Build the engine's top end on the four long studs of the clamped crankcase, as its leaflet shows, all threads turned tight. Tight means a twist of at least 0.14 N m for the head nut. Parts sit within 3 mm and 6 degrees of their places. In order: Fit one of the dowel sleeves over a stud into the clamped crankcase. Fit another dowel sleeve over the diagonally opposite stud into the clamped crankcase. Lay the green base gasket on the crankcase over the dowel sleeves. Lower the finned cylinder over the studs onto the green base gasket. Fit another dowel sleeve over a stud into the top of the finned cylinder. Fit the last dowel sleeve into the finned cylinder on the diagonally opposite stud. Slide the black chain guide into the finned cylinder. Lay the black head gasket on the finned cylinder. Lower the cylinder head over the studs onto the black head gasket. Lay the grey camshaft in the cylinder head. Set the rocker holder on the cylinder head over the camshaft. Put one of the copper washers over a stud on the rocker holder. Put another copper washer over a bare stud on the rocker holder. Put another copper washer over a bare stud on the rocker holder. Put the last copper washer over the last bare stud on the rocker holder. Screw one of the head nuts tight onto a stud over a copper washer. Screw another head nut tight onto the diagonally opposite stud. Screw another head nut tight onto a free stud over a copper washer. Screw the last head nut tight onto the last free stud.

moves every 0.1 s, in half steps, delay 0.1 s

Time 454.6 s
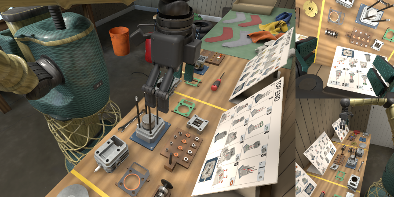C541 R508568335500600500556500583112e388513328

hold
B496500504
B484500516
B470499531
R497494510 B458498545
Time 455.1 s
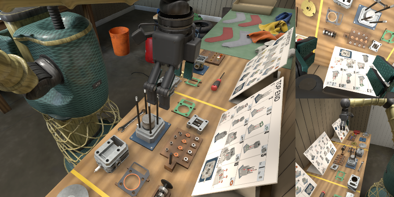C541 R509569341499600501553500585112e388513329

B449498553
R502500504 B444497557
B444497558
B448497551
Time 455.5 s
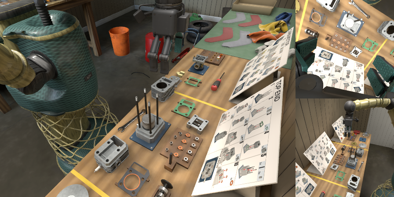C541 R508568375500600500538500593112e392513342

B457498542
B470499529
R503502494 B484500514
R503502494
